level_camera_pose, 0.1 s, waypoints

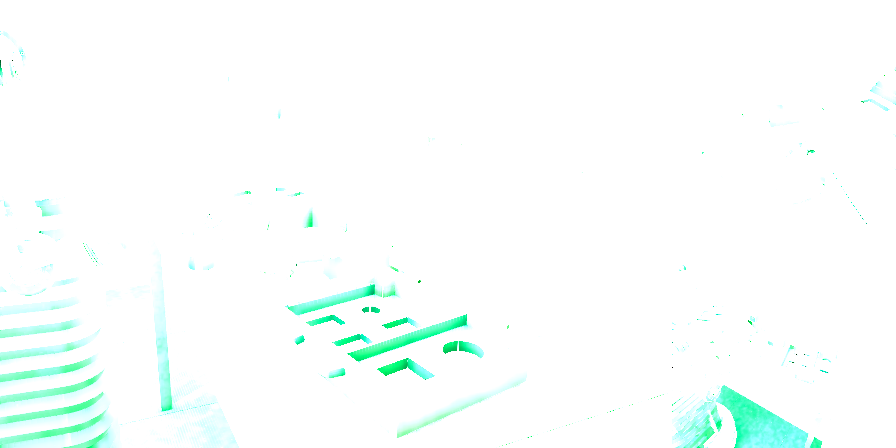R -107 471 1136, 5 85 53, 100 0 -9, 13, tips 15 27 124, 16 67 125, 6 43 72, -10 40 64, -21 39 58. Base. Camera 495, 1 31 95, 100 -2 0
R473618534505585553600500491013t500500500i500500500m500500500r500500500l500500500 B500500500

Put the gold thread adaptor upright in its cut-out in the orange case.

R473617534504585553600501491000t502518495i502484495m500500497r500500497l501501497
